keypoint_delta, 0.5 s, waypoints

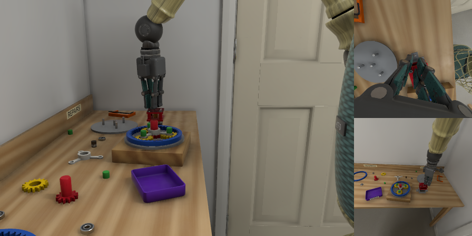R -79 202 985, 3 100 5, 84 0 -54, 14. Camera 295, 0 25 97, 100 0 0

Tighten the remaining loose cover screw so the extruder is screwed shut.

R492500500482501461489501540
